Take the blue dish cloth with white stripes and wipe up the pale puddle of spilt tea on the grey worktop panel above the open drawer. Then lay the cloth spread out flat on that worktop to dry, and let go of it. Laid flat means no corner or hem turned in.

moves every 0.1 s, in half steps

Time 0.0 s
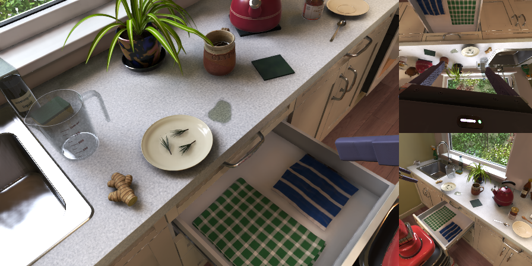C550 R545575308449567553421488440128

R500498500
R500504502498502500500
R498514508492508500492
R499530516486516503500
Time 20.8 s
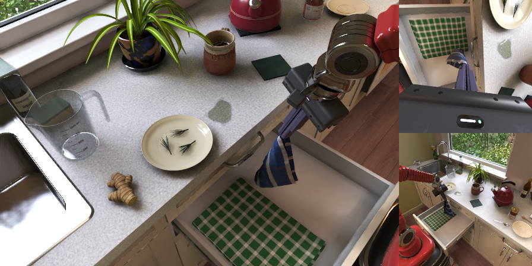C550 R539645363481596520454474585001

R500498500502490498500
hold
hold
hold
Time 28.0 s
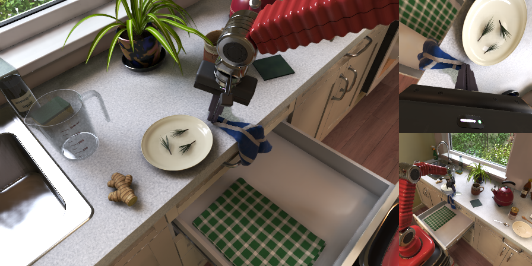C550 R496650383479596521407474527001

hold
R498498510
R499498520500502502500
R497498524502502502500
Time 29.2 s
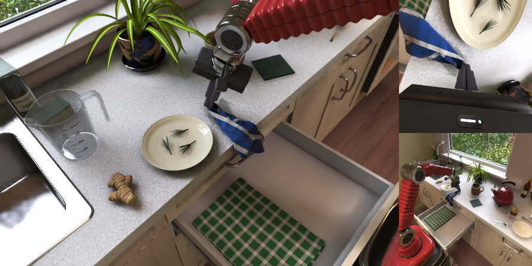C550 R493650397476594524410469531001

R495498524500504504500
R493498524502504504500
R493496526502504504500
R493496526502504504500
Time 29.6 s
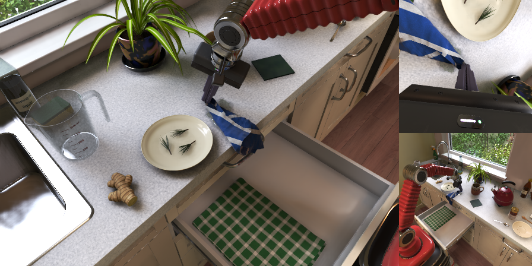C550 R492650403475593526412467534001

R493496524502506504500
R493498524502506504500
R493498526500504506500
R493496526500504506500
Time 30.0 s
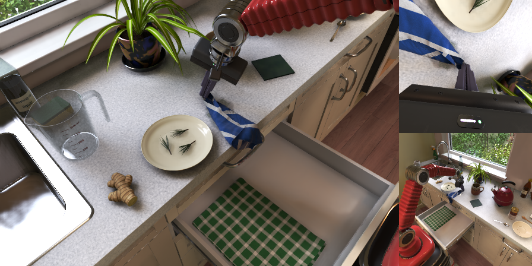C550 R490650407473592527414464537001

R493496524502506504500
R493496522502504504500
R495498520502504504500
R496498512
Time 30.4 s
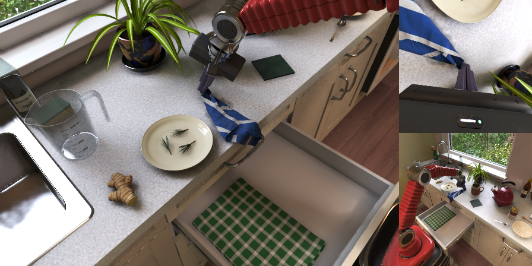C550 R489650413471591529417461540001

hold
hold
R502496500
hold
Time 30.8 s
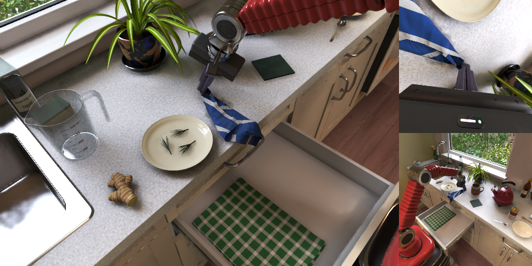C550 R489650413471591529417461540001

hold
hold
hold
R498496502500504504500
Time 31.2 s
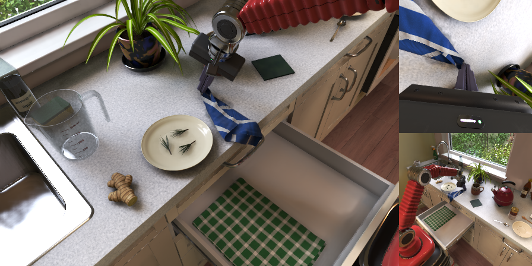C550 R489650413471591529417461540001

R496496504502508510500
R494496508505512516500
R490496512507516520500
R489496516509518522500
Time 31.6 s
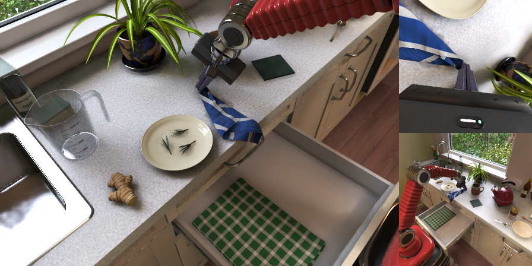C550 R487650415465587535425452545001

R487494517509518524500
R483494519507516522500
R483496519505512520500
R485500519503508514500
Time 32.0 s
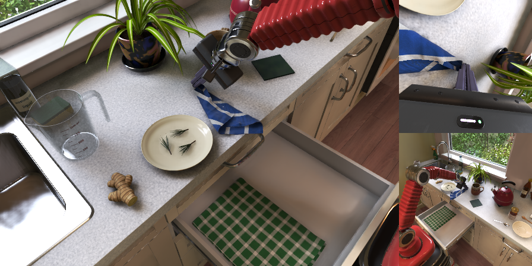C550 R484649419456578544441438551001

R487502517502506510500
R487504517
R490504512502502502500
R496502508
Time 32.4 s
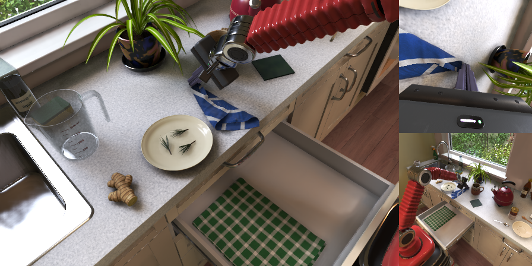C550 R481651422455576546444436552001

R498498502
hold
hold
R502490500500500500514
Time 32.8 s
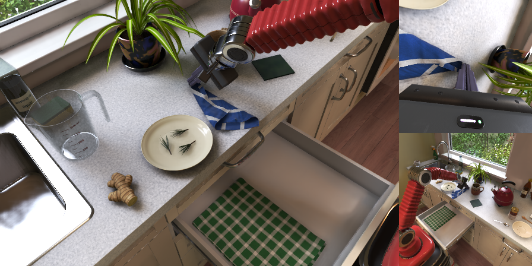C550 R481651423455576546444436552001

R500482500
R498484502
R496490504
R496494504
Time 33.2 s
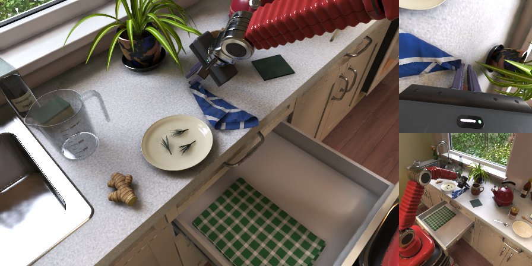C550 R480648423455576546444436552015

R494496506
R490498510
R487500515
R485502517
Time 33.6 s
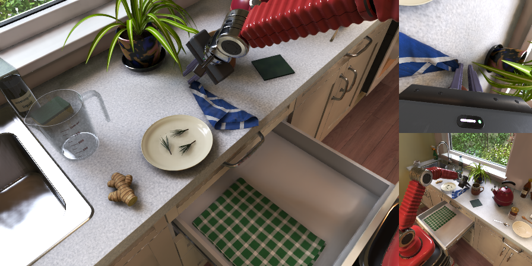C550 R478649426455577546444436552015

R483504517
R483500517
R488496512
R500482502
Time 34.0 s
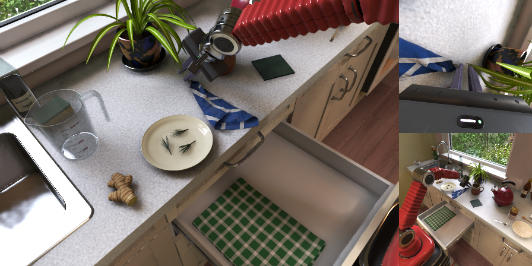C550 R475649429455577546444436552015

R514472487
R529466471496502500500
R542470456492506498500
R552478446490508498500
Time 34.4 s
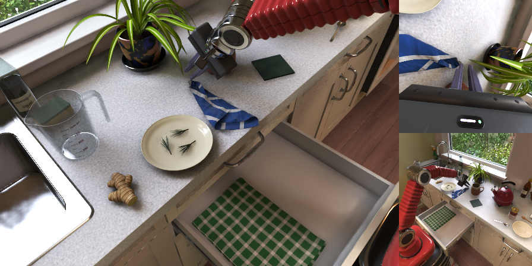C550 R482643422456578544445438555015

R556486442486512499500
R550490448482522503500
R542492456480534507497
R535496465476548509500
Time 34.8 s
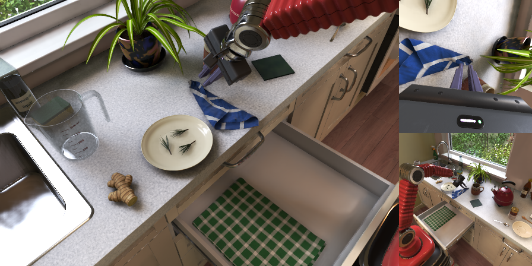C550 R492641411462582542460444573015

R527496473474556513500
R521500479475560515500
R519498481477562517497
R517498483477564517500
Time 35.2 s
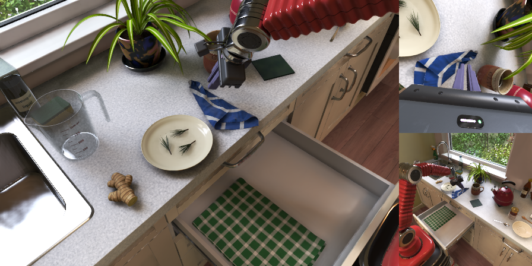C550 R496641407470586542497455589008

R517498483477564517500
R515500485477564517500
R513498485477564517500
R513500485477562517500
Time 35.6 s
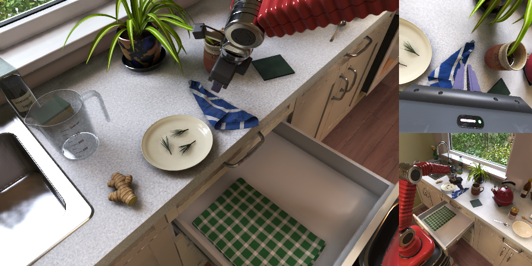C550 R500641404480590539550475583008

R515500485477562517503
R516500487479560517503
R514500487479558517492
R512500490483550515500
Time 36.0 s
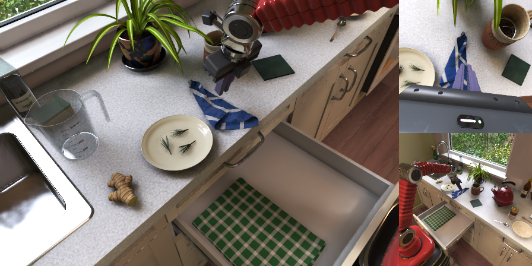C550 R502642401484593533580493559008

R510498492486538511500
R506498494490526506500
R504498498492518504500
hold
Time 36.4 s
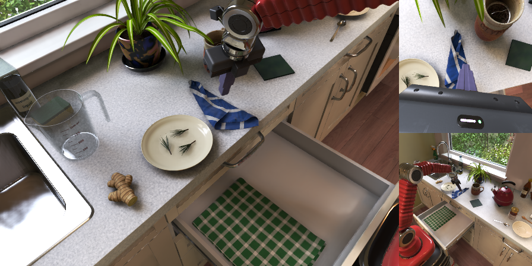C550 R504642400486595528592502539000

hold
R502498498500500500500
hold
R500498500
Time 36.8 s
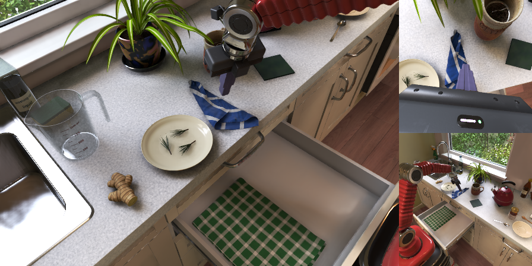C550 R504642400486595528592502539000

R498506500
R498518498
R498526498
R498528498
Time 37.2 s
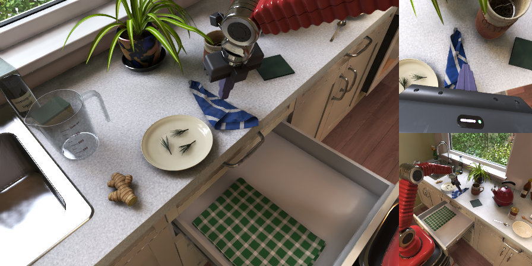C550 R503647400486595528592502539000

R498526498
R500520498
R500516498
R500512500
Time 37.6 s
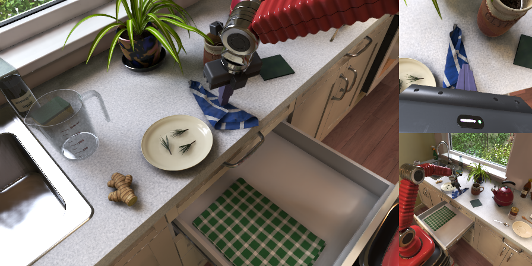C550 R503651399486595528592502539000

R500506500
hold
hold
R500500500
